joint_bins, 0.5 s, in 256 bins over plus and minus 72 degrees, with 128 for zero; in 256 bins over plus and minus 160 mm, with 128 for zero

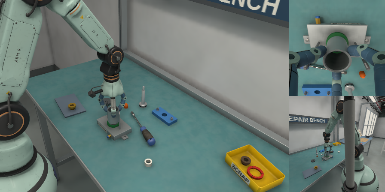R joints 0 11 126 0 36 -58, 361 -3 954, 0 0 -100, 54 84 0, 41, tips 0 -28 146, 25 14 146, -25 14 146. Torso joints 278. Base. Camera -123 -710 1591, 57 61 -55, 74 -67 3

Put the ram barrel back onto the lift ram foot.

128 130 128 130 126 126 55 128 112 135 147 139 139 108 139 139 128 128 128 128
